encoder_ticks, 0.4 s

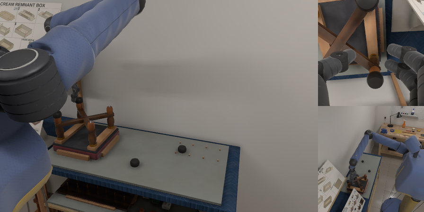R joints 107 4 -109 96 -71 16 101, 702 160 276, -1 0 -100, 16 99 0, 53, tips 0 -38 176, 15 37 178, -15 37 178. Torso joints 848. Base. Camera -352 -666 801, 87 27 -41, 30 -95 1
3269,2098,808,3142,1244,2227,3196,53,0,-38,176,15,37,178,-15,37,178,848,0,0,2048

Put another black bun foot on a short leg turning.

3254,2071,774,3001,1245,2248,3090,53,0,-39,176,15,38,178,-15,36,178,849,0,0,2048
